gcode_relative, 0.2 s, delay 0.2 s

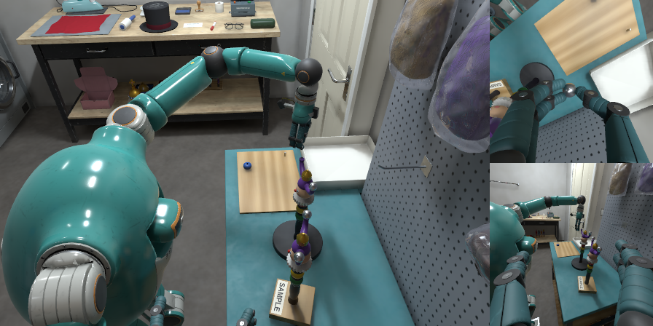R 266 -306 410, 32 95 -7, 94 -31 13, 126, tips 0 -75 146, 12 74 147, -12 74 147. L 539 292 274, 0 0 -100, 56 83 0, 14, tips 0 15 146, 12 -17 147, -12 -15 147. Base. Camera 323 -564 934, 4 76 -65, 100 -6 -1

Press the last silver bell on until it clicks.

T2 G91 G1 X-4.4 Y-38.6 Z33.1 A0.3 B-0.1 C-1.7 S0.1
